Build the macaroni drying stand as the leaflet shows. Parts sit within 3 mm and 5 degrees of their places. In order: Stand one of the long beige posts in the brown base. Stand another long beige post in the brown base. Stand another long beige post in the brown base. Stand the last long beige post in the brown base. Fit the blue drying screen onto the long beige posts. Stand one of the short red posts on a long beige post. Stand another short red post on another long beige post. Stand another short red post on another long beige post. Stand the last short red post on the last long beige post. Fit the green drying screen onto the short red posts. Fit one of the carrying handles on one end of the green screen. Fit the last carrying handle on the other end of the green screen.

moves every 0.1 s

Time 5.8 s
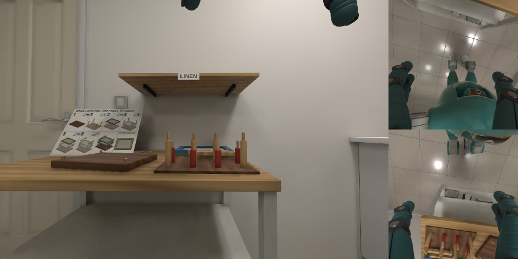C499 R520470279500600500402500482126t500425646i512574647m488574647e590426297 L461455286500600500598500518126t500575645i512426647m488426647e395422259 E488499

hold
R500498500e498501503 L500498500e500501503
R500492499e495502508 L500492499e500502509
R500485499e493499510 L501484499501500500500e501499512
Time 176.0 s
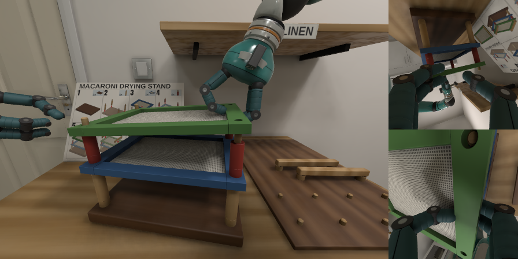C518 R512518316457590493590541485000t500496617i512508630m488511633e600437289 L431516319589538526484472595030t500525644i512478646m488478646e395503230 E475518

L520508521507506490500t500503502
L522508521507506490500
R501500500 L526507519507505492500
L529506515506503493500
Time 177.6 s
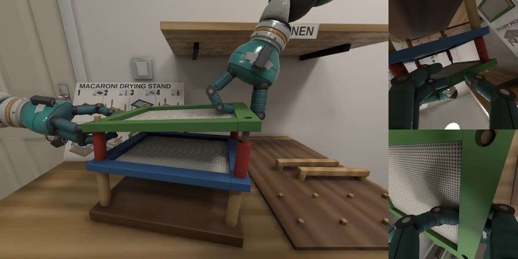C518 R514518316456589493589543486000t500500612i512508629m488510630e603438288 L454520329596518520487463592030t500527646i512475646m488486641e412508243 E475518

Lm500471510
L512499502m500470510
L509499502m500468509
L507499502m500468508
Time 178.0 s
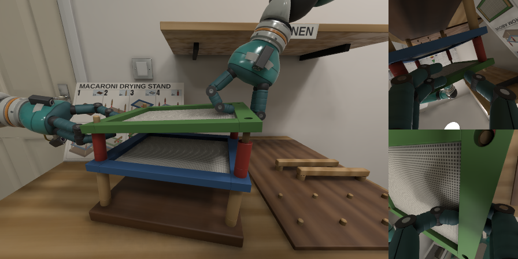C518 R514518316455589493589543486000t500500612i512507629m488510630e603438288 L453520329596518520487463592032t500527646i512475646m488481645e412507244 E475518

L505500502m500468506
L504501502m500469505
L502502502m500471504
L498501502m500485501
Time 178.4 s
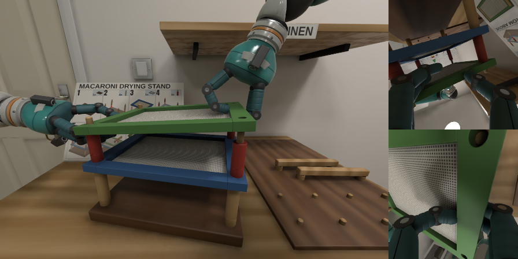C518 R512517316455589493589544487000t500498613i512506629m488508630e601438288 L453520330596518520488463592047t500527646i512475646m488452650e413505245 E475518

Rt500499512i500492495m500490494 L491499501m500514498
L491499500m500521497
L490500500m500520496
L485500500
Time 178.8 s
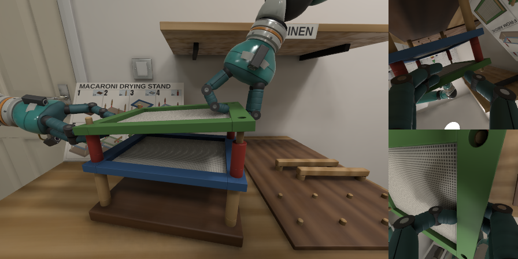C518 R512517316456589493589543487000t500498613i512506629m488508631e601438289 L449520330596518520488463592037t500527646i512475646m488471647e413503246 E475518

L480500500m500505499
L479500500e504482511
L483500500
L490500500
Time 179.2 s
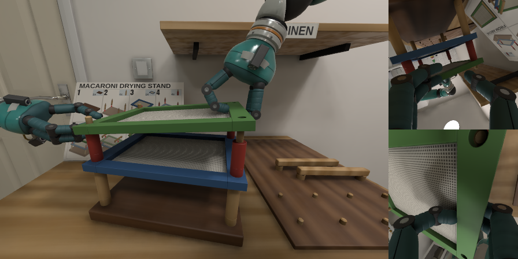C518 R512517316456589493589543487000t500498613i512506629m488508631e601437289 L441519330596518520487463592035t500527646i512475646m488474647e415496251 E475518

hold
hold
hold
L496499497499499502500t500504500i500496500m500496500
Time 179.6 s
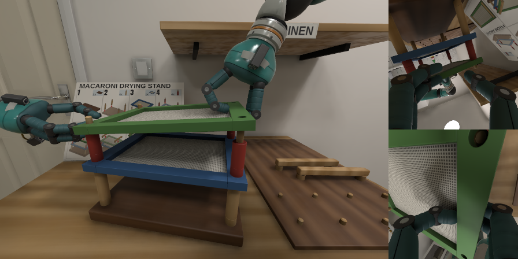C518 R512517316456589493589543487000t500498613i512506629m488508631e601437289 L440519330596518520488463592036t500527646i512475646m488474647e416494252 E475518

L493497492497498504500t500512500i500487500m500488500
R499502499 L489495487496496505500t500520500i500480500m500480500
Rt500500511 L485492482494495508500t500525500i500474500m500474500
R500502500499500498500 L481491476492494511500t500529500i500474500m500473500
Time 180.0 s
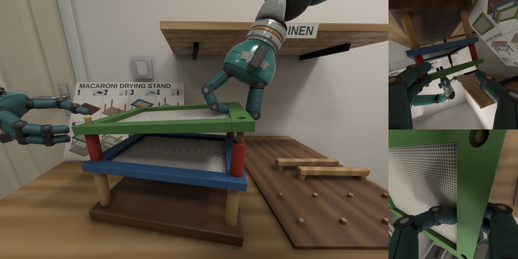C518 R512518316455589493589543487000t500498613i512506629m488508631e601437289 L434517323592531524486469594080t500549646i512452647m488452647e403502239 E475518

R500502500 L480490473491493512500t500528499i500472499m500472499
R500503499499501499500 L479490472491493512500t500518500i500483500m500479499
R499503499 L479489472491493512500t500511499i500490500m500486499
R499503500499500499500 L478490473490493513500t500505500i500493500
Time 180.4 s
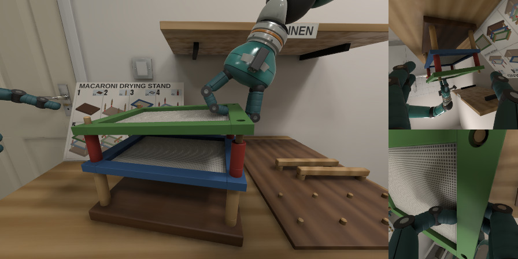C518 R512518316454589493588545486000t500498613i512506629m488508631e602438289 L424513311581551529480479596126t500573646i512430647m488427646e389500224 E475518

R499503500 L478490473490493513500t500504499e481484475
R499503500499500499500 L478490473490493512500t500502500
R499503499e495495500 L478490473491493512500
R499503499500500499500e494494500 L478489473491493513500
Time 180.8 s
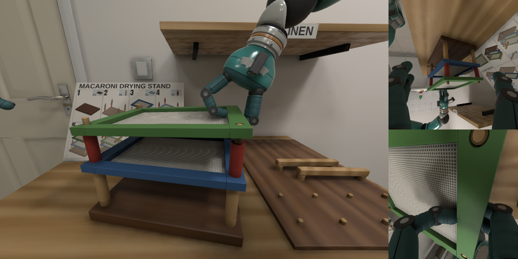C518 R511519315453588493588546487000t500498613i512506629m488508631e601438289 L414509299565570529472487595126t500576646i512426647m488425646e381492213 E475518

R499503499 L478489473490493513500
R500504499499500499500 L478491473490493513500
L479490474490493513500
R499502500 L479490474490493512500
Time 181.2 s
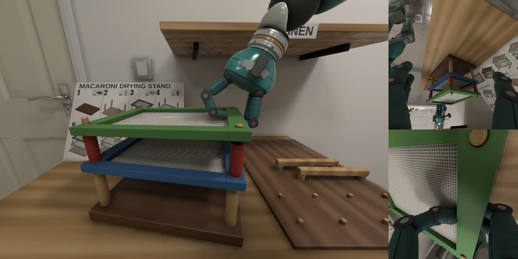C518 R511520315451587494587548487000t500498613i512506629m488508631e601438289 L405506289549584524464494593126t500576646i512426647m488425646e376482204 E475518

R499502499 L478490474490493512500
R499502499499500499500 L478490474491493513500
R500502500t500500510i500493496m500491495 L480491476491493512500
R500502500 L483493478492494510500
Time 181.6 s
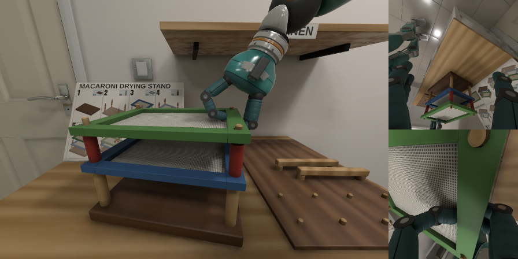C518 R511521315450586494586549487000t500498613i512506629m488508631e601438289 L394502276528595515453500588126t500576646i512426647m488425646e374473198 E475518

R499502500 L487494484494496508500
L491496489496497505500
L496498495498499503500
L499500499499500501500
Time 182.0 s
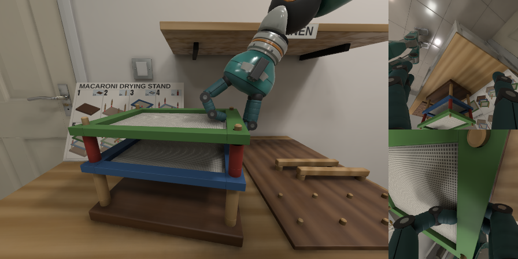C518 R511521315450586494586549487000t500498613i512506629m488508631e601438289 L391500272521597512450500587126t500576646i512426647m488425646e374470195 E475518

hold
L500500501
Rt500501506i500495497m500493496
Rt500500502i500498499m500498499
Rt500499500i500501500m500501500
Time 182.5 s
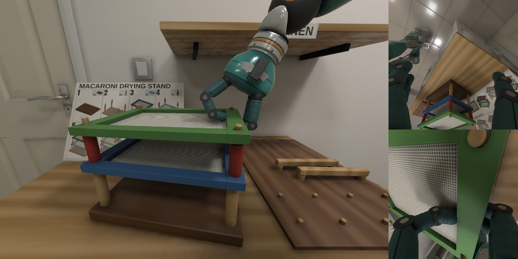C518 R511521315450587493586549487000t500498613i512506630m488508631e601438289 L391500272521597511450501587126t500576646i512426647m488425646e374470196 E475518

Rt500498501i500502500m500502500
R499500501500500499500t500497503i500504500m500504500
Rt500496504i500505500m500505500
R500500500t500481512i500516500m500516499
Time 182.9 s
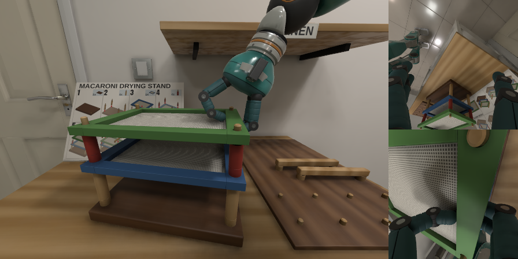C518 R511521315451587493587548487000t500496613i512510630m488512631e601438289 L391500272521597512450501587126t500576646i512426647m488425646e374470196 E475518

Rt500472516i500524499m500523498
Rt500469515i500524499
Rt500485506i500516499m500509499
Rt500497502i500503501m500501501
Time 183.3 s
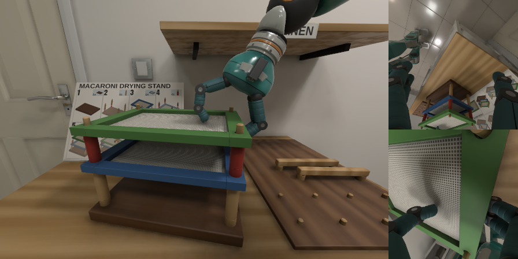C518 R511521315451587493587547487050t500466630i512534629m488533630e600438289 L391500272521597512450500587126t500576646i512426647m488425646e374470196 E475518

Rt500502500i500497501m500498501
Rm500498501
hold
Rt500500499
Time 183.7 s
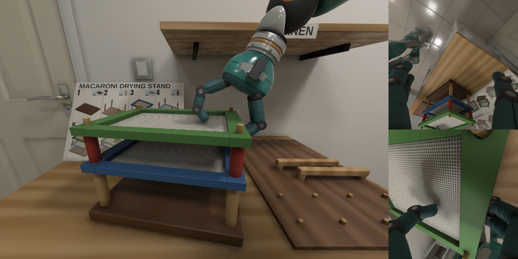C518 R511521315452587493587547487046t500468629i512531630m488531631e600438289 L391500272521597511450501587126t500576646i512426647m488425646e374470196 E475518

hold
hold
hold
hold
R500500501
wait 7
R500500501
hold
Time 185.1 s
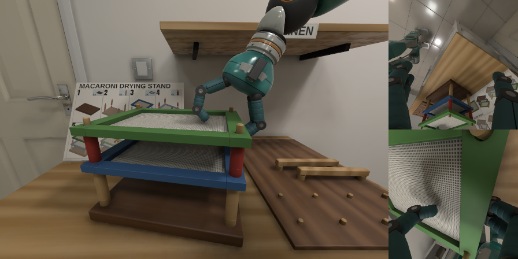C518 R511521316452587493587547487046t500468629i512531630m488531631e600438289 L391500272521597511450501587126t500576646i512426647m488425646e374470196 E475518

hold
R501500500
R506500499
R512500497
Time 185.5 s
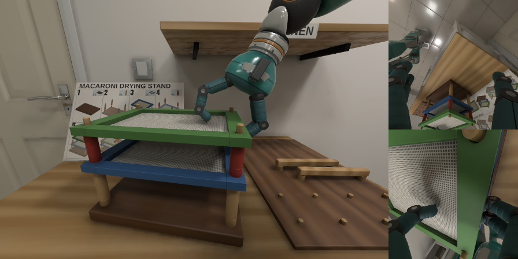C518 R513521315452587493587547487046t500468629i512531630m488531631e601438289 L391500272521597511450501587126t500576646i512426647m488425646e374470196 E475518

R515500497
R514500497500500499500
R512499498499500496500
R509497498498500493500
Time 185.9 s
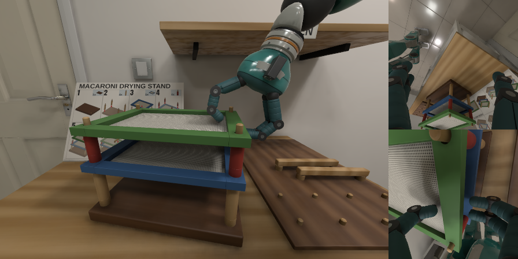C518 R518521314455589493589544486046t500468629i512531630m488531631e606438286 L391500272521597512450501587126t500576646i512426647m488425646e374470196 E475518

R506493499498500489500
R505490499497500486500
R505482498497500486500
R505474496498500486500
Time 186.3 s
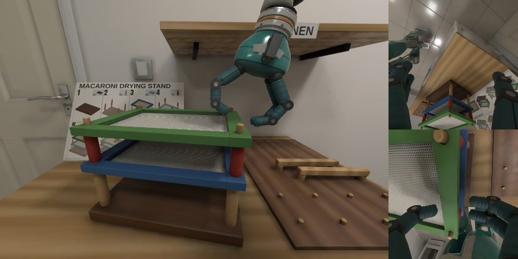C518 R522515313473596489596525485046t500468629i512531630m488531631e600433286 L391500272521597511450501587126t500576646i512426647m488425646e374470196 E475518

R508467493498500487500
R510464489497500488500
R509470490498500491500
R506480493499500494500
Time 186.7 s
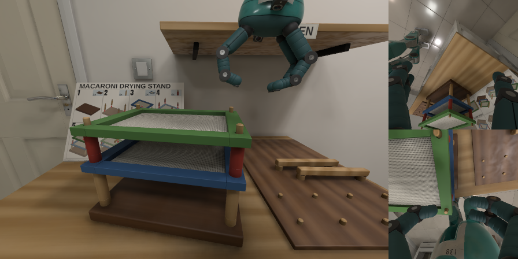C518 R526501309489598487598509484046t500468629i512531630m488531631e597426283 L391500272521597512450501587126t500576646i512426647m488425646e374470196 E475518

R503491496499500497500
hold
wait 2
Rt500499503i500501503m500502502
Rt500491509i500511510m500511509
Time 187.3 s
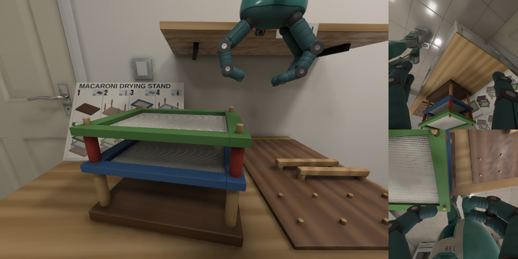C518 R526500309490599486598508484046t500468630i512531631m488531631e597426282 L391500272521597511450501587126t500576646i512426647m488425646e374470196 E475518

Rt500475517i500526516m500526516
Rt500468515i500532514m500532514
Rt500470507i500528507m500528507
Rt500481501m500515502
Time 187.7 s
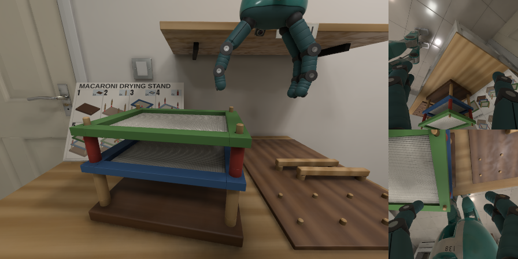C518 R526500309490599486598508484102t500441647i512560647m488560647e597426282 L391500272521597511450501587126t500576646i512426647m488425646e374470196 E475518

Rt500488498i500510499m500510499
Rt500494499
hold
R505500498t500511500i500491500m500491500
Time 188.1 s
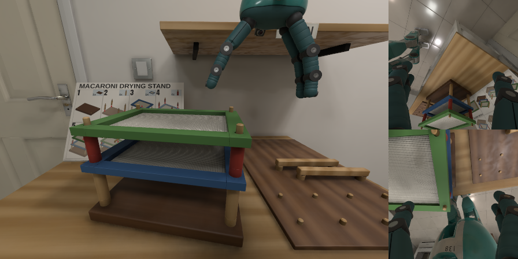C518 R526500309490599486598508484126t500425646i512574646m488573647e597426282 L391500272521597511450501587126t500576646i512426647m488425646e374470196 E475518

R515500494t500512500i500488500m500488500
R520500492t500511500i500489500m500488500
R520500492t500508499i500489499m500489499
R514500494t500506500i500489500m500489500
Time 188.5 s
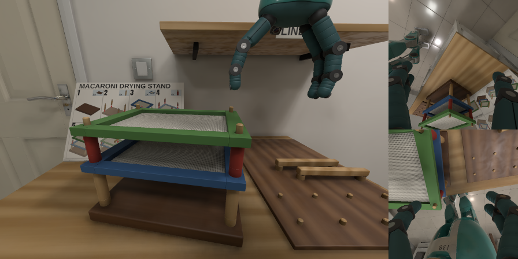C518 R534500306490599486598508484104t500438646i512560647m488559647e605428280 L391500272521597512450500587126t500576646i512426647m488425646e374470196 E475518

Rt500506500i500489500m500488500
Rt500506500i500488500m500488500
Rt500507500i500488500m500488500
Rt500508500i500488500m500488500
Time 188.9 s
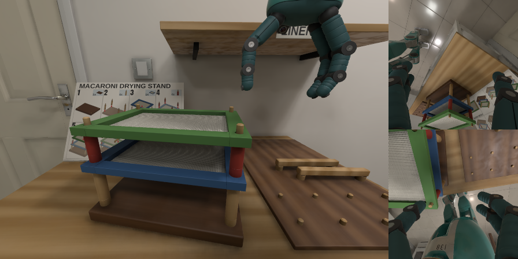C518 R535500305490599486598508484083t500446646i512546647m488545647e607428279 L391500272521597511450501587126t500576646i512426647m488425646e374470196 E475518

Rt500508499i500488500m500488500
Rt500509499i500488500m500488500
Rt500509500i500488500m500488500
R501501501500501499500t500509500i500488500m500488500
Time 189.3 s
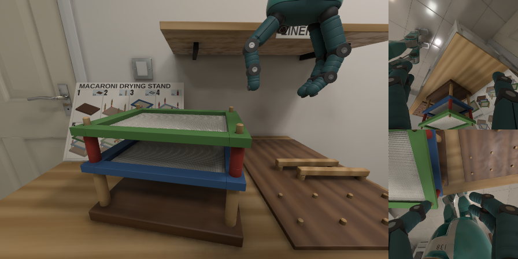C518 R535500305490599486598508484059t500456645i512532647m488531647e607428279 L391500272521597511450501587126t500576646i512426647m488425646e374470196 E475518

R504501503501502499500t500512500i500490500m500495500
R508502505502504498500t500512500i500495500m500495500
R512502506502506497500t500512500i500496500m500497500e504499496
R515503508503508497500t500508500i500499500m500499500e505498494
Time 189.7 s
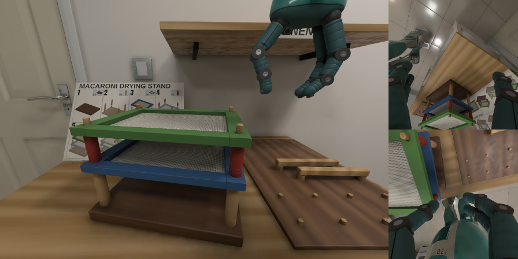C518 R538500307493599489598505479037t500469646i512523647m488524647e608428278 L391500272521597511450501587126t500576646i512426647m488425646e374470196 E475518

R519503511504510496500t500506499i500493499m500493499e506498493
R522504512504512495500t500503500i500499500m500499500e507499493
R525504513505513494500t500505499i500496499m500496499e509499492
R529505514506515494500t500512497i500493498m500492498e510501492
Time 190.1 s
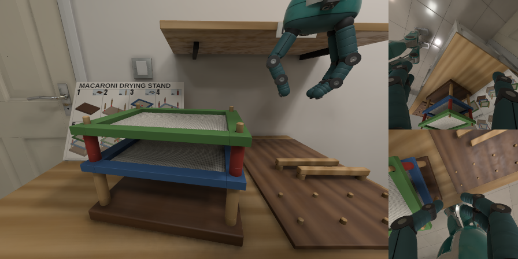C518 R548502313498600496593500462028t500475645i512520646m488521646e611428275 L391500272521597512450500587126t500576646i512426647m488425646e374470196 E475518

R531506514506517494500t500502500i500502500m500501500e511501491
R533508513506518494500e511502491
R534508513506518495500t500495502e511503491
R535509512506518495500e513505491
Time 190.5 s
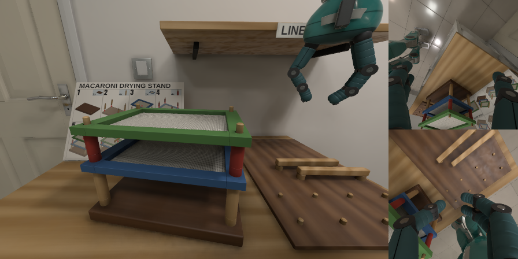C518 R563505319506600505579498439026t500478645i512521646m488520646e616429271 L391500272521597511450501587126t500576646i512426647m488425646e374470196 E475518

R535510510507519495500e513506491
R534511509507520495500e512506492
R533512508506519495500e511508494
R532514506506519496500e511510495
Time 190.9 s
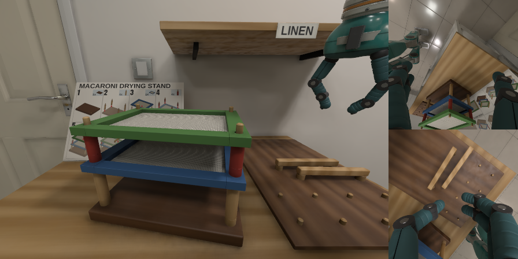C518 R578509323516598512558501418027t500477646i512521646m488521646e622433267 L391500272521597512450500587126t500576646i512426647m488425646e374470196 E475518

R529516505506518496500e511511496
R526516503506517497500e510512497
R523518502506516497500e509512498
R519518502506515498500e507512500
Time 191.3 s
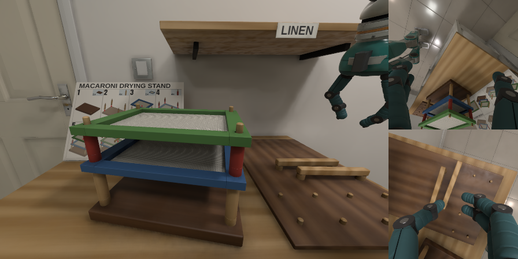C518 R590516325523596516534507406027t500477646i512522646m488521646e627437266 L391500272521597511450501587126t500576646i512426647m488425646e374470196 E475518

R516518501505514498500e507513501
R513517501505513498500e507514502
R510517501505511498500e505514504
R508516500505510498500e504511504
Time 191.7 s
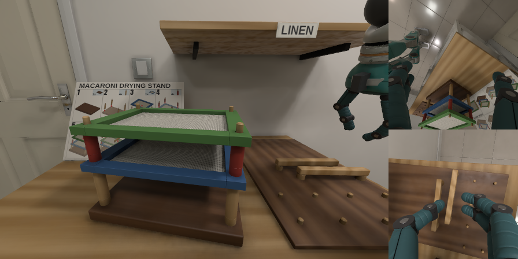C518 R597524326529594518515514402027t500477646i512522646m488521646e630443267 L391500272521597512450500587126t500576646i512426647m488425646e374470196 E475518

R506515500505509499500e502510503
R504514500504508499500
R502512501504507499500
R502510500504506499500
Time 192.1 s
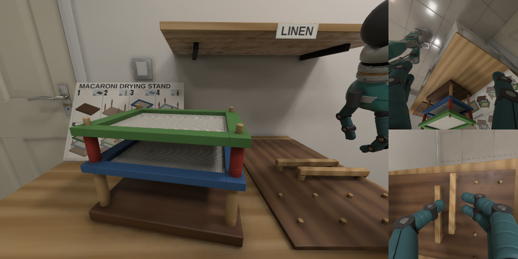C518 R599530326533592520503520402027t500477646i512522646m488521646e630447268 L391500272521597511450501587126t500576646i512426647m488425646e374470196 E475518

R500508500503504500500
R500507500503503500500
R500506501502503499500
R500504501502502499500
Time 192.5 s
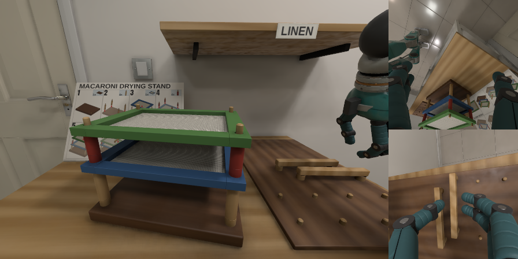C518 R599533326535591522497525403027t500477646i512522646m488521646e630450270 L391500272521597512450501587126t500576646i512426647m488425646e374470196 E475518

R500503501501501500500
hold
hold
hold
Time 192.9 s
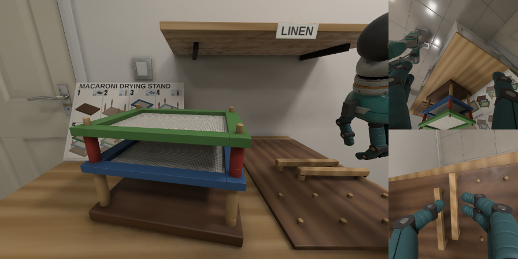C518 R599534326535591523497526403027t500477646i512522646m488521646e630450270 L391500272521597511450501587126t500576646i512426647m488425646e374470196 E475518

R499505504499500500500t500496500i500504500m500505500
R499511509497501500500
R500517512495501500500
R500519513494500500500
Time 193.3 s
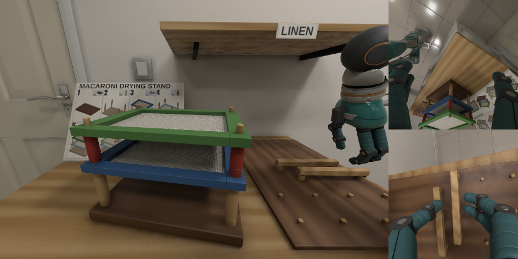C518 R599540330535592517496520402035t500473646i512525646m488526646e630457274 L391500272521597511450501587126t500576646i512426647m488425646e374470196 E475518

R500517509496500500500
R500512504498500500500
R501506501
hold
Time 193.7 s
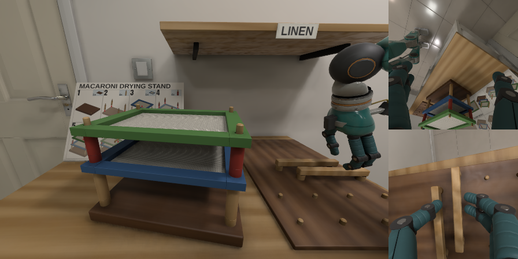C518 R599544332535593514496517402036t500473646i512525646m488526646e629463277 L391500272521597511450501587126t500576646i512426647m488425646e374470196 E475518

R500500500
hold
R500502500
R501510499
R502518499501501501500
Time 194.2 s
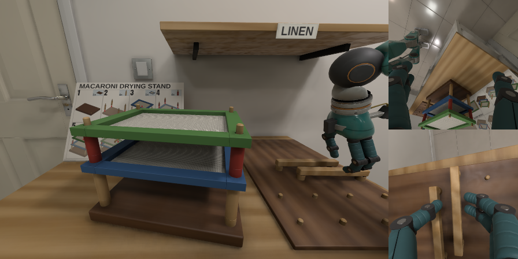C518 R599546332535592515496517402036t500473646i512525646m488526646e629463277 L391500272521597512450501587126t500576646i512426647m488425646e374470196 E475518

R502520499
R501518499
R500511500
hold
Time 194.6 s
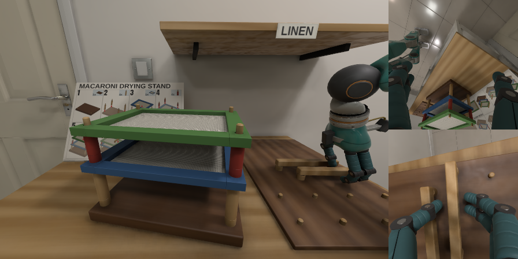C518 R600553332534593515495518402036t500473646i512525646m488526646e629467278 L391500272521597511450501587126t500576646i512426647m488425646e374470196 E475518

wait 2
Rt500505500i500496500m500496500
hold
Rt500505500i500496500m500496500
Rt500505500i500496500m500496500
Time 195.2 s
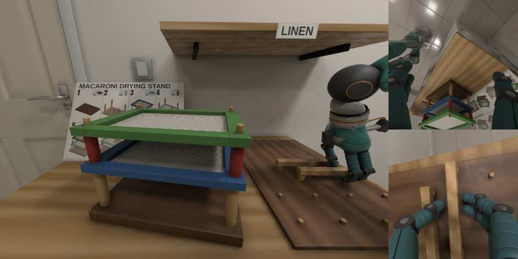C518 R600553332534593515495518402029t500477646i512522646m488523646e629467278 L391500272521597511450501587126t500576646i512426647m488425646e374470196 E475518

Rt500505500i500496500m500496500
Rt500505500i500496500m500496500
Rt500505500i500496500m500496500
Rt500505500i500496500m500496500
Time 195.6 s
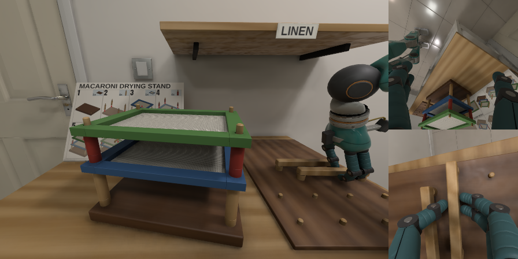C518 R600553332534593515495518402018t500483646i512518646m488519646e629467278 L391500272521597511450501587126t500576646i512426647m488425646e374470196 E475518

Rt500501500i500496500m500496500
Rt500501499i500501500m500499500
Rt500507497i500497498m500496498
Rt500513494i500493497m500493497
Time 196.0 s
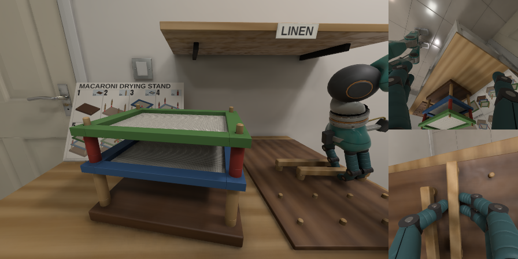C518 R600553332534593515495518402015t500485645i512517646m488517646e629467278 L391500272521597511450501587126t500576646i512426647m488425646e374470196 E475518

Rt500516493i500489496m500489496
Rt500514494i500489496
Ri500488496
hold
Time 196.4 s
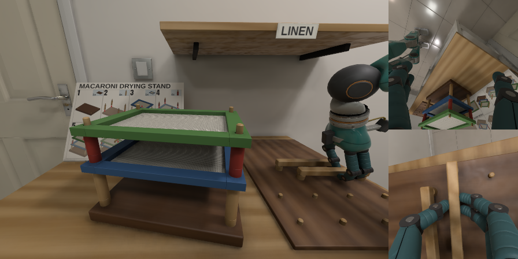C518 R600553332534593515495518402013t500487644i512516646m488517646e629467278 L391500272521597511450501587126t500576646i512426647m488425646e374470196 E475518

R498495500500499500500
R495485499500497499500
R487477498500493499500
R475475496499487500500
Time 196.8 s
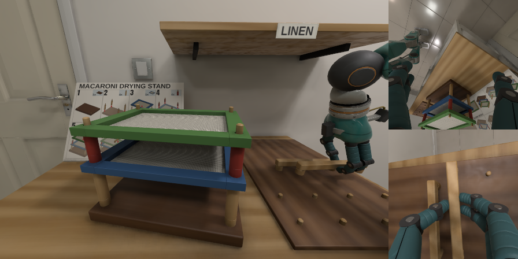C518 R595546331534592518503518402013t500487644i512516646m488517646e629465278 L391500272521597511450501587126t500576646i512426647m488425646e374470196 E475518

R468475495499483499500
R466475495499482499500
R466476496498482499500
R466476495498482499500
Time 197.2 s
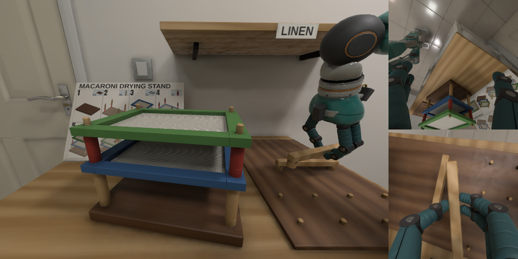C518 R580535329530592524530515406013t500487644i512516646m488517646e627464280 L391500272521597511450501587126t500576646i512426647m488425646e374470196 E475518

R465476495499482500500
R466475495499482500500
R466475495499482499500
R466476495499482499500
